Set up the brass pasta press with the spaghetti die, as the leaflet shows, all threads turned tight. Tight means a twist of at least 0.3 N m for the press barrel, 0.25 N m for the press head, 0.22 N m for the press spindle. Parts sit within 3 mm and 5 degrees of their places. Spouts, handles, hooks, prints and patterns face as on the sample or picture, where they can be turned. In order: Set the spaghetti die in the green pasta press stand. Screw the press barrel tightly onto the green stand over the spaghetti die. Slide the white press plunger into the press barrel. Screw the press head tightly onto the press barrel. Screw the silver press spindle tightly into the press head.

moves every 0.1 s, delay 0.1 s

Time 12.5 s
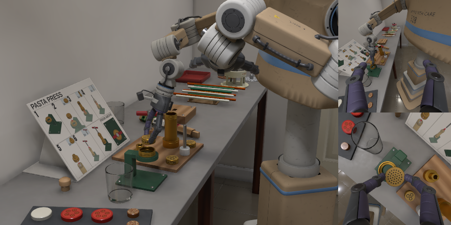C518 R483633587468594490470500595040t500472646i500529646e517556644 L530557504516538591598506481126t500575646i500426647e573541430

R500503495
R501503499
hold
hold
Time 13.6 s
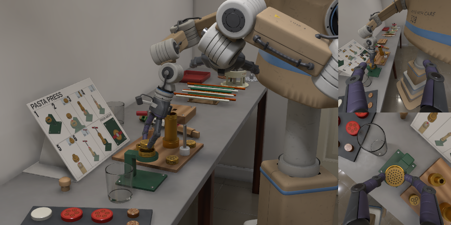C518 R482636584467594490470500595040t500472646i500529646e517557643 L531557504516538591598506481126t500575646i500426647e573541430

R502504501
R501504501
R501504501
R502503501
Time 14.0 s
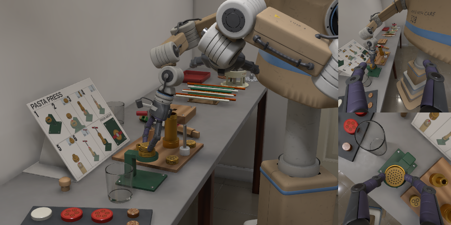C518 R482639584467594490470500595040t500472646i500529646e518559642 L531557504516538591598506481126t500575646i500426647e573541430

R502501501
R501500501
R501497501
hold
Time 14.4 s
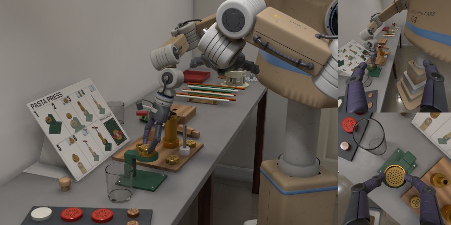C518 R483640584467594490470500595040t500472646i500529647e518559643 L531557505516538591598506481126t500575646i500426647e573541430

hold
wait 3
R501499500t500510497i500485496
R501498500t500501500i500498500
R501492501t500498500i500502500
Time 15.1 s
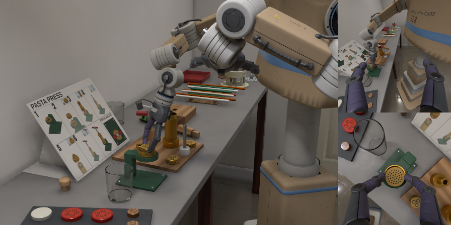C518 R482639584467594490470500595041t500472646i500529647e518559642 L531557505516538591598506481126t500575646i500426647e573541430

R502485503t500496500i500504500
R504479513500500498500t500491500i500508500
R507475525500501497500t500490500i500509500e495476519
R511480541501502495500t500493500i500506500e497469530
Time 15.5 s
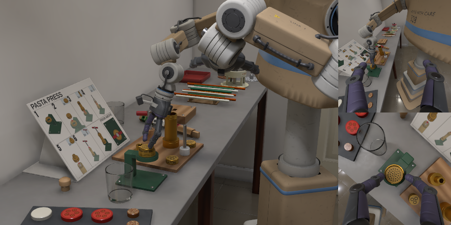C518 R483633587468594490470500595053t500465646i500535647e516553647 L531557504516538591598506481126t500575646i500426647e573541430

R514488554502503492500e503470538
R515492558502504490500e509476539
R515493559502504489500e513479538
R516493559503504489500e515481535
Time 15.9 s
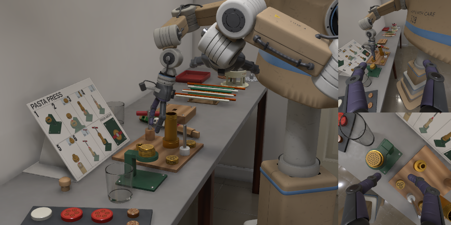C518 R490628609479597493474502597061t500461646i500539647e520542665 L531557505516538591598506481126t500575646i500426647e573541430

R516493559503505489500
R515493557503505490500
R515493556503504491500e519486526
R514494552503503493500e518486522
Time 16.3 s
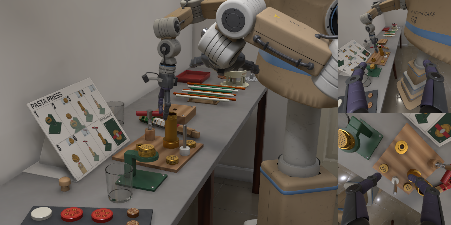C518 R497625635493600497481501598061t500461646i500539647e530535680 L531557505516538591598506481126t500575646i500426647e573541430

R512495544502502495500
R510499534
R508502525501501499500
R505504514
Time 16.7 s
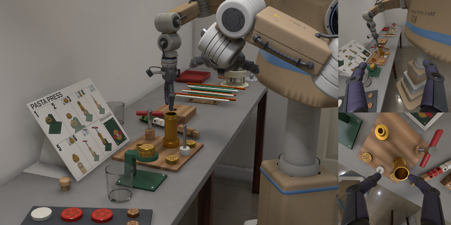C518 R502624653500600499484501599061t500461646i500539647e538533687 L531557505516538591598506481126t500575646i500426647e573541430

R503505507
R502503503
R502501500
hold
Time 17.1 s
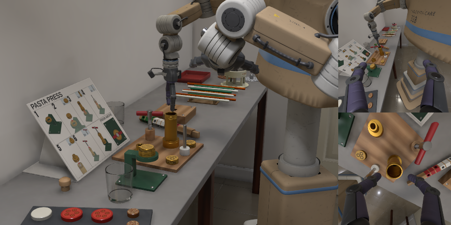C518 R503626656500600500484500599061t500461646i500539647e539534688 L530557505516538591598506481126t500575646i500426647e573541430

hold
R501498500
hold
R501499500t500501500i500499500
R501504500t500505499i500493499
R501510500t500501500i500499500
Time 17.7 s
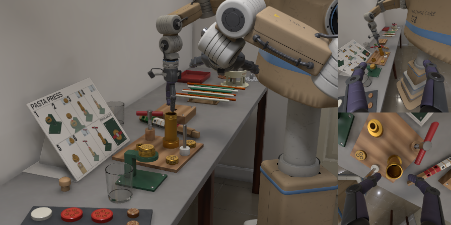C518 R503627656500600500484500599061t500461646i500538647e539535688 L531557505516538591598506481126t500575646i500426647e573541430

R501518499
R502524499t500499500i500502500
R502523500500500500500
R502518500
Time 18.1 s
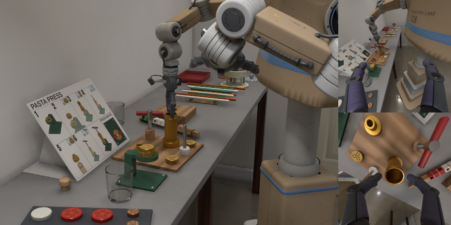C518 R503636656500600500485500599058t500462646i500537647e537539686 L530557505516538591598506481126t500575646i500426647e573541430

R501511500
R501506500
R502503500
hold
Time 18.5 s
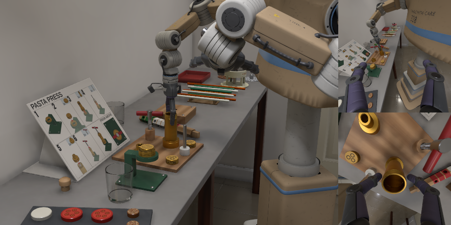C518 R503641656500600500484500599058t500463646i500537646e537541685 L531557505516538591598506481126t500575646i500426647e573541430

R501499500
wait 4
Rt500505500i500495500
hold
Rt500505500i500495500
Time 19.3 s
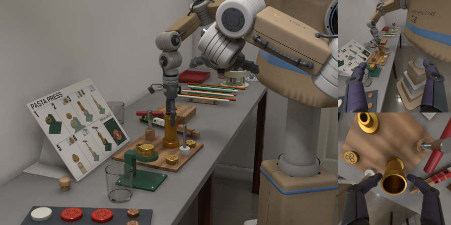C518 R503642656500600500484500599052t500466646i500534647e537541685 L531557505516538591598506481126t500575646i500426647e573541430

Rt500505500i500495500
Rt500499500i500495500
Rt500499500i500495500
Rt500501500i500499500
Rt500515497i500482495
Rt500527492i500465486
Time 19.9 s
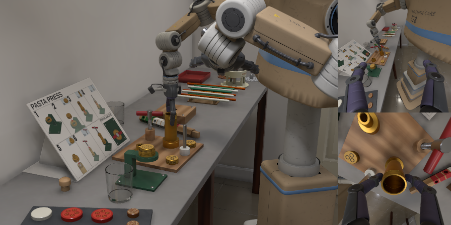C518 R503642656500600500484500599045t500468646i500529646e537541685 L531557505516538591598506481126t500575646i500426647e573541430

Rt500534486i500455477
Rt500532487
Rt500533487i500454477
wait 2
R501491500
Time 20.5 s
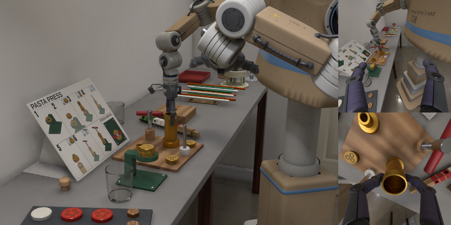C518 R503642656500600500484500599042t500470645i500528646e537541685 L531557505516538591598506481126t500575646i500426647e573541430

R501483498
R498472488500497500500
R495464475500493500500
R491466459500488500500
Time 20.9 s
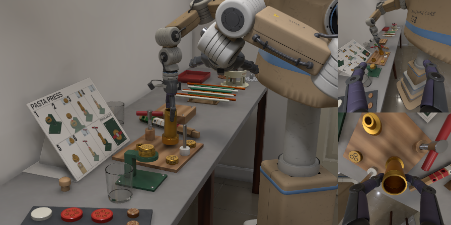C518 R502636654500600500483500598042t500470645i500528646e536538685 L530557505516538591598506481126t500575646i500426647e573541430

R487471447500485500500e466486465
R485473441500481500500e463475456
R485474442501479500500e466473450
R486475443500478500500e472475448
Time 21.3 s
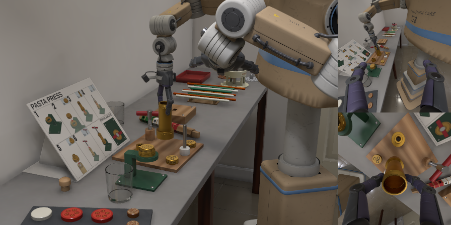C518 R495622630500600500457500591042t500470645i500528646e521528667 L530557505516538591598506481126t500575646i500426647e573541430

R487475443500478500500e477478445
R487474444500479500500e482477442
R486475444499481500500e488479442
R487478448499485500500
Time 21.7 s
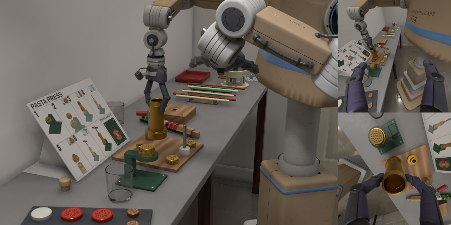C518 R488612605501600501431500572042t500470645i500528646e512518644 L531557505516538591598506481126t500575646i500426647e573541430

R489482453499489500500
R492492464499493501500
R495503476500497501500
R497507488
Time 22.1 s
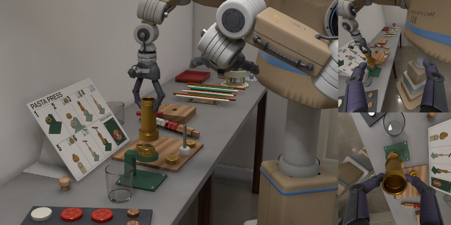C518 R482608586500600500421500561042t500470645i500528646e511518626 L531557504516538591598506481126t500575646i500426647e573541430

R499507497
R501504501
R502501502
hold
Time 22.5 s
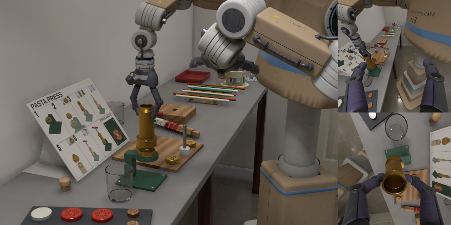C518 R481611584500600500421500561042t500470645i500528646e511519624 L530557504516538591598506481126t500575646i500426647e573541430

hold
hold
hold
hold
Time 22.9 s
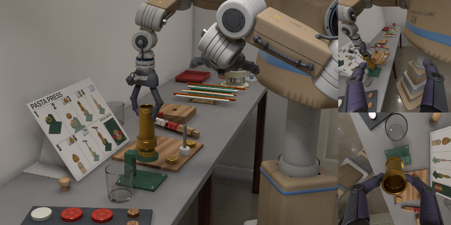C518 R482612584500600500421500561042t500470645i500528646e511520624 L531557504516538591598506481126t500575646i500426647e573541430

hold
R502497503
hold
hold
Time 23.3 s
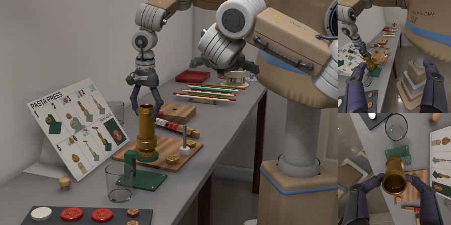C518 R482612584500600500421500561042t500470645i500528646e511520625 L530557504516538591598506481126t500575646i500426647e573541430

hold
R501498501
R502501502
R502503502
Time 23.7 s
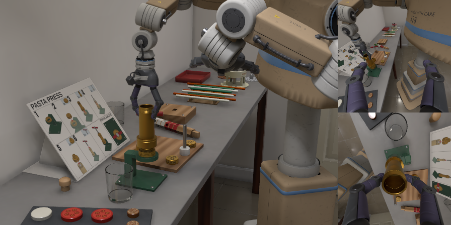C518 R481612584500600500421500561042t500470645i500528646e511520625 L531557504516538591598506481126t500575646i500426647e573541430

R502503502
R501503502
R502503502
R502502502
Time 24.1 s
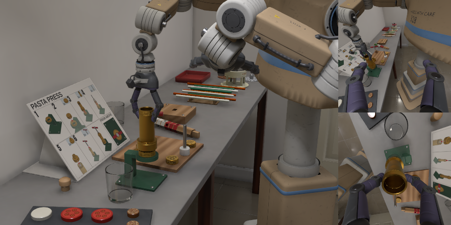C518 R481615584500600500421500561042t500470645i500528646e511522625 L531557504516538591598506481126t500575646i500426647e573541430

R502503502
R501503502
R502503502
R502497502
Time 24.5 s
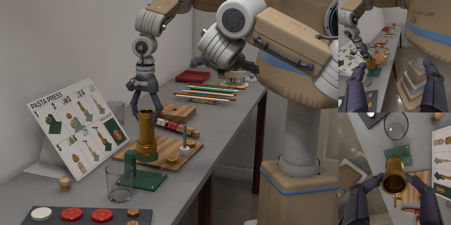C518 R481616584500600500421500561041t500470645i500528646e511523624 L531557504516538591598506481126t500575646i500426647e573541430

hold
hold
hold
hold
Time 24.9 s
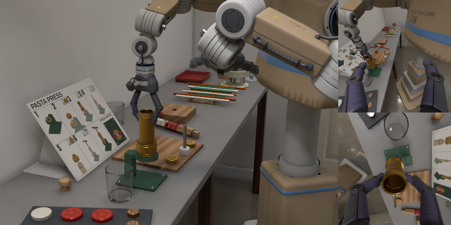C518 R481616584500600500421500561042t500470645i500528646e511522624 L530557504516538591598506481126t500575646i500426647e573541430

hold
R502498502500511500500
R502498502500523500500
R502498502500536500500
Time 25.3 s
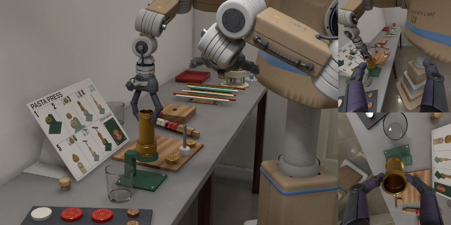C518 R481616584500600500428500570042t500470645i500529646e511523625 L531557504516538591598506481126t500575646i500426647e573541430

R501498502499546500500
R501498502499549500500e500504499
R502498502500551500500e500501495 Le498499502
R502498502500551500500e501500496
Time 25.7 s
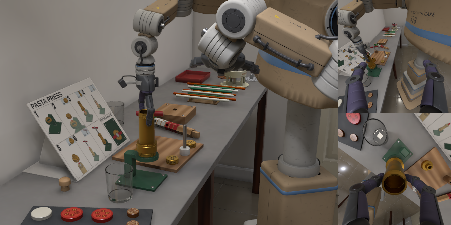C518 R481616584500600500488500599042t500470645i500528646e511525625 L531557504516538591598506481126t500575646i500426647e573541430

R502498502500551500500e501499496
R502498502500551500500
R502498502500551500500e500501497
R502498502500551500500
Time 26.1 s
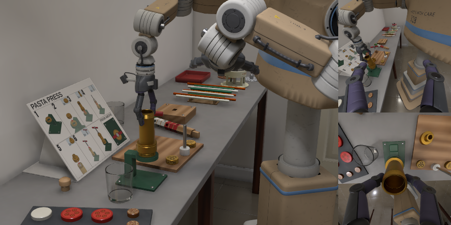C518 R482616585500600500562500579042t500470645i500528646e511525625 L531557504516538591598506481126t500575646i500426647e573541430

R502498502500550500500e500502498
R502498502500550500500e500497497
R502498502500551500500
R502498502500551500500e500501498
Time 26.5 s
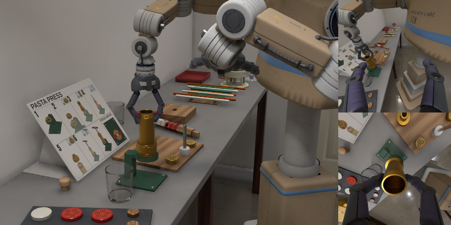C518 R482616585500600500599500515042t500470645i500529646e510526626 L531557504516538591598506481126t500575646i500426647e573541430

R502498502500552500500e500498497
R502498502500551500500
R502498502500552500500e500501497 Le497497501
R502498501500550500500e500498496
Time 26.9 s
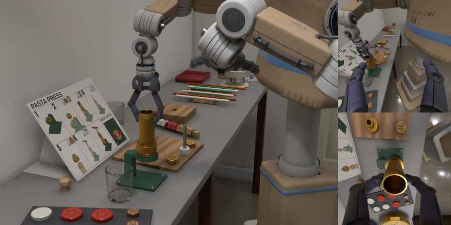C518 R482616585500600500581500441042t500470645i500529646e510526626 L531557504516538591598506481126t500575646i500426647e573541430

R502498501500551500500e500500496 Le498498501
R502498501500552500500e500501497
R502498502500551500500e500502496 Le497500502
R502498501500551500500e500500495 Le497499502
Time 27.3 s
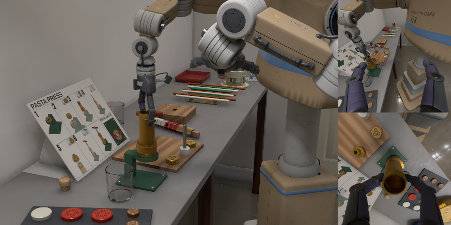C518 R482616584500600500516500401042t500470645i500529646e511526626 L531557504516538591598506481126t500575646i500426647e573541430

R502498501500550500500e501499495
R502498502500551500500e501500496
R502498502500550500500e500500497
R501498501500551500500
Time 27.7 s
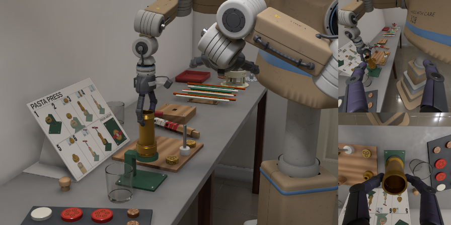C518 R482617584500600500443500418042t500471645i500529646e511525625 L531557504516538591598506481126t500575646i500426647e573541430

R501498501500552500500e500502496
R501498502500551500500
R501498501500547500500e500505496 Le496499502
R502498502500529500500
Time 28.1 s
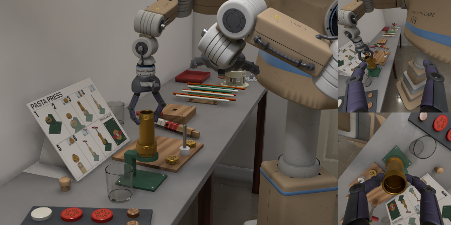C518 R482617584500600500404500472042t500471645i500529646e511527625 L531557504516538591598506481126t500575646i500426647e573541430

R502498502500511500500
hold
hold
R502499502t500525491i500463484
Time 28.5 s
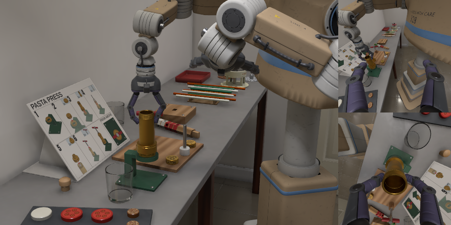C518 R482617584500600500400500497042t500471645i500529646e510527625 L531557504516538591598506481126t500575646i500426647e573541430

Rt500509498i500486497
R502499503500497500500t500499500i500501500
R502499503500490500500t500497500i500503500
R501499502500474500500t500495500i500504500
R501499502500457500500t500494500i500505500
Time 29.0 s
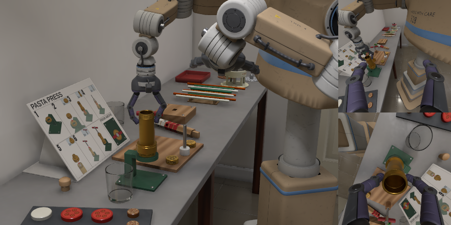C518 R482617584500600500402500478048t500467646i500532647e510527626 L531557504516538591598506481126t500575646i500426647e573541430

R502499502500450500500e501489494
R502498501500449500500t500499500i500502500
R501498501500448500500
R502499502500448500500
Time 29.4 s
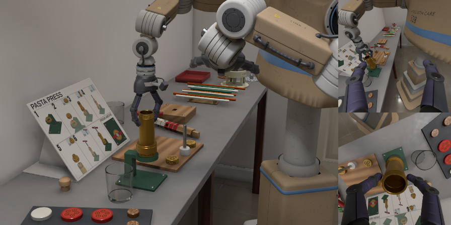C518 R482617584500600500437500422055t500463646i500536647e511523624 L531557504516538591598506481126t500575646i500426647e573540430

R501499502500448500500
R501499502500449500500
R501498502500448500500
R502499502500448500500e501499495
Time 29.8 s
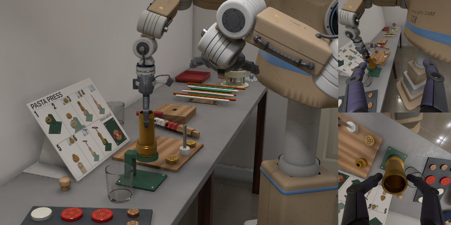C518 R482617584500600500521500402055t500464646i500536647e512518622 L531557504516538591598506481126t500575646i500426647e573541430

R502499501500448500500e500504498
R502498501500449500500
R501498502500448500500e500502497
R501499502500449500500
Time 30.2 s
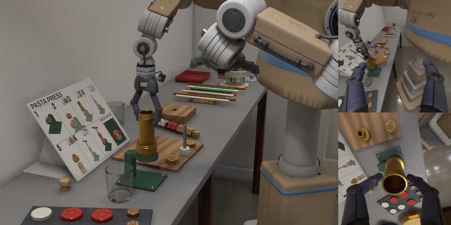C518 R482616584500600500584500446055t500464646i500536647e512518622 L531557504516538591598506481126t500575646i500426647e573541430

R501499502500448500500e500502497
R501498501500448500500e500503497
R502499501500448500500e499506500
R502499501500448500500
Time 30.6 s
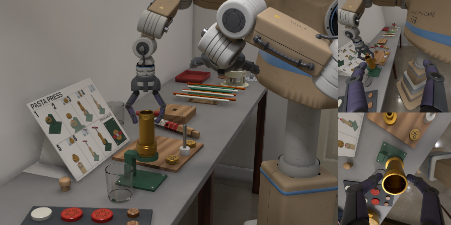C518 R482617584500600500598500522055t500464646i500536647e511519623 L531557504516538591598506481126t500575646i500426647e573541430

R501499502500449500500e500500498
R501499502500448500500e500502498
R502499502500449500500e500502499
R502498502500448500500
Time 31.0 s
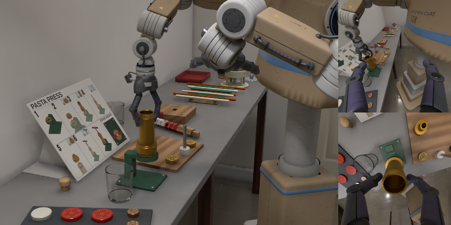C518 R482617584500600500553500585055t500464646i500536647e511519623 L531557504516538591598506481126t500575646i500426647e573541430

R501498502499448500500e500501498
R501499501499448500500e499505500
R501499502500448500500
R501499502500448500500e501499495
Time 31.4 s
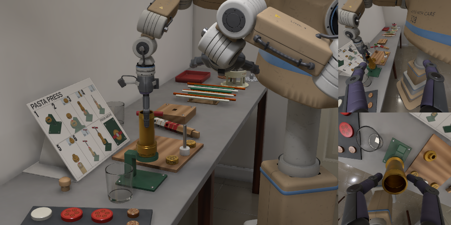C518 R482617585500600500477500597055t500464646i500536647e512518622 L531557504516538591598506481126t500575646i500426647e573541430

R502499501500449500500
R502499502500453500500
R501498501499470500500
R501498501499489500500
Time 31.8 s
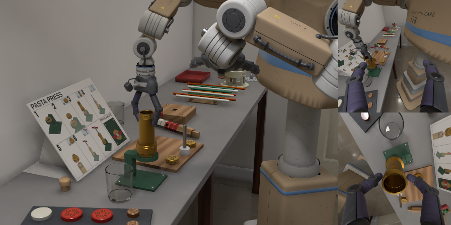C518 R482617584500600500423500564055t500464646i500536647e512516621 L531557504516538591598506481126t500575646i500426647e573541430

hold
hold
Rt500504500i500495500
hold
R502499502500501500500t500504500i500495500
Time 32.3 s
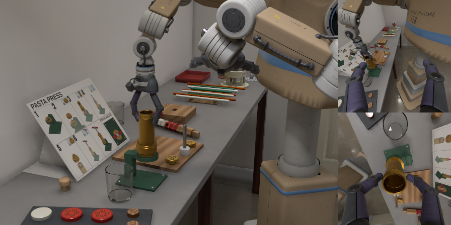C518 R482617584500600500423500563049t500467646i500533647e512516621 L531557504516538591598506481126t500575646i500426647e573541430

R502499502500503500500t500504500i500495500
R502499502500509500500t500504500i500499500
R501499501500517500500t500502500i500496499
R501499502500532500500t500507499i500487497
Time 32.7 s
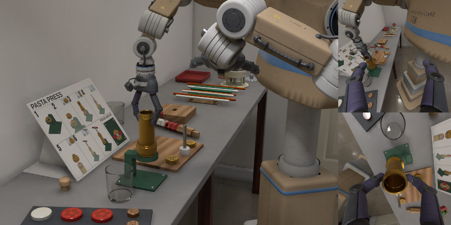C518 R482617584501600500432500573046t500469646i500531647e512516621 L531557504516538591598506481126t500575646i500426647e573541430

R501499502500546500500t500513497i500478494
R501499502500552500500t500515496i500476493
R502499501500554500500t500517496i500476493
R502499501500555500500
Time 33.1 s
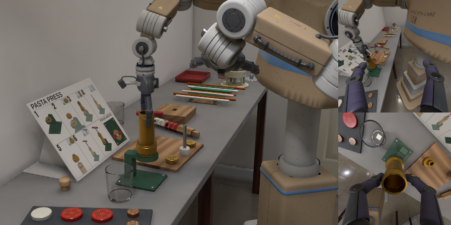C518 R482617584501600500501500600043t500470646i500529646e511521624 L531557504516538591598506481126t500575646i500426647e573541430

R502499501501553500500
R502499502501553500500
R502499502500553500500
R502499502500553500500e500504498
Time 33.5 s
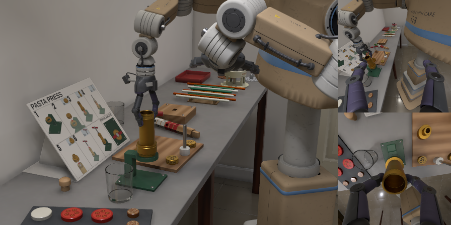C518 R482617584500600500573500568043t500470646i500529646e510526626 L531557504516538591598506481126t500575646i500426647e573541430

R502499502500553500500e501500496
R502499502500554500500e501500496
R502499502500554500500
R501500502500553500500e500502496
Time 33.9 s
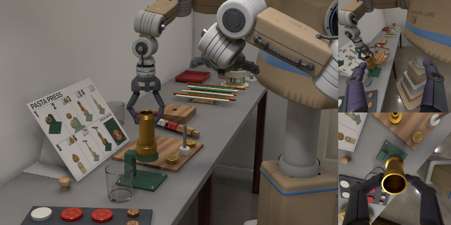C518 R482617584500600500600500494043t500470646i500529646e510526626 L531557504516538591598506481126t500575646i500426647e573541430

R502499502500554500500
R502499502500553500500e500500496
R501499502500554499500e501498494 Le496500502
R502499502500554499500e500500496
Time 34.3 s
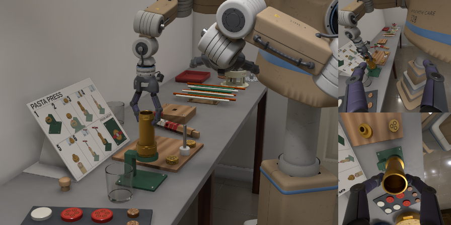C518 R482617584500600500573500431043t500470646i500530647e510526626 L530557504516538591598506481126t500575646i500426647e573540430

R502499502500555500500e500501497
R502499502500554500500e500501497
R502499502500554500500e499503498
R502499502500554500500e500503497
